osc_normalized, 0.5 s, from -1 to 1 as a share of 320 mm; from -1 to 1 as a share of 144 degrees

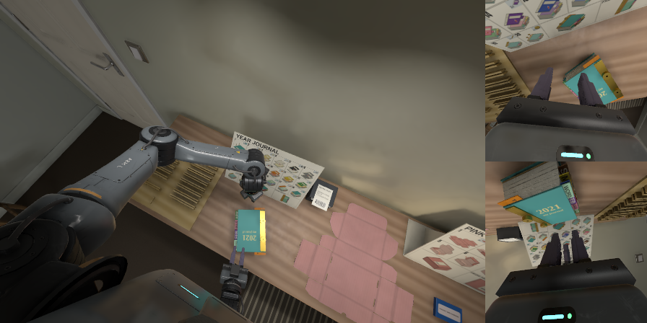R 143 9 154, 78 25 -58, -30 95 0, 24. L 374 78 166, 0 0 -100, -40 -92 0, 50. Base. Head 29 68. Camera 210 27 983, 33 18 -93, 48 -88 0

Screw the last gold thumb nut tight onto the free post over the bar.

done
